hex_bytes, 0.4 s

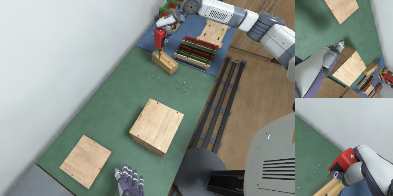R 57 519 635, -9 99 -10, -94 -6 34, 32, tips 31 24 123, 18 74 126, 4 68 124, -12 65 122, -28 67 110. L -46 484 32, 31 15 94, 42 -91 1, 28, tips 55 -104 75, 26 -140 101, 5 -153 102, -18 -145 98, -40 -123 85. Base. Camera 773, -3 88 47, 100 3 0

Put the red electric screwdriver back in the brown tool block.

63C5E78227E982C8BFD2A800800800800800800800800800800800800800800800800800800800800800B3E800800800800800800800800800800800800800800800800800800
